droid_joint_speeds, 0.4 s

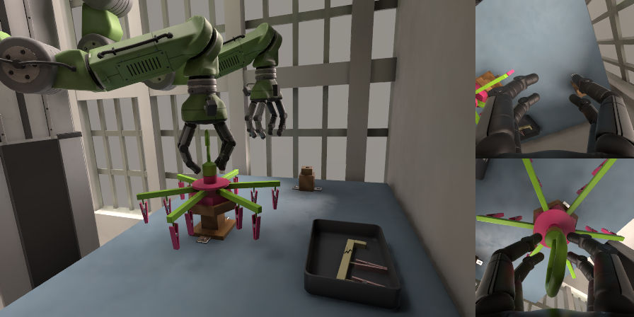R joints -44 17 37 51 132 132 -58, 445 160 148, 0 0 -100, -58 -81 0, 38, tips 18 -27 147, 18 27 146, -18 27 146, -18 -27 146. L joints 33 -11 70 51 55 -141 -82, 443 430 184, 0 -1 -100, 25 97 -1, 52, tips 19 34 147, 18 -34 147, -18 -34 147, -18 34 146. Torso joints 802. Base. Camera 837 -264 283, -57 79 -21, 81 58 -5

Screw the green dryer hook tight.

[0.05, -0.24, 0.38, -0.18, 0.05, -0.09, -2.06, 0.70, 0.000, 0.000, 0.000, 0.000, 0.000, 0.000, 0.000, 0.000, 0.000, 0.000, 0.000, 0.000, 0.00, 0.00, 0.00, 0.00, 0.00, 0.00, 0.00, 0.58, 0.000, 0.000, 0.000, 0.000, 0.000, 0.000, 0.000, 0.000, 0.000, 0.000, 0.000, 0.000, 0.000, 0.000, 0.000, 0.000]
